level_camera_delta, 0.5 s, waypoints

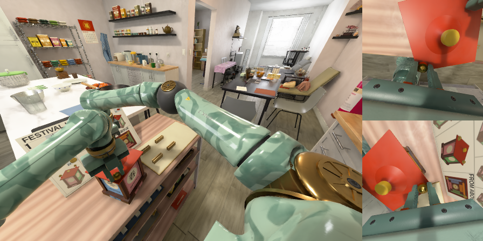R -298 383 391, 0 100 -1, -76 0 65, 23. L -223 382 248, 0 100 0, 67 0 74, 25. Base. Head -45 33. Camera 572, 0 54 84, 100 0 0

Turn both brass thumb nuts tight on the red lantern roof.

R500498501501504500512 L502502499499504500515 B500500500
